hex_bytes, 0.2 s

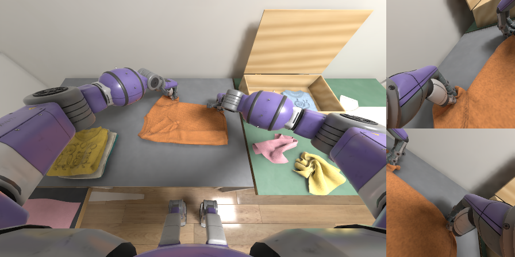R 135 556 411, 0 100 1, 7 -1 100, 0, tips 16 45 122, 21 57 126, 3 52 124, -12 50 122. L -110 555 495, 0 100 0, -53 0 -85, 0, tips 15 -39 126, 22 -51 126, 3 -49 125, -12 -47 122. Base. Head 0 62. Camera 572, 0 88 47, 100 0 0

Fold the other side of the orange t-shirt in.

8068007F7800800800FFF8018137F77F87EF7F77F97FB7F18007EC8007FE8007EF80D7FF7E4FFF800800800800800800800800800800800800800800800800800
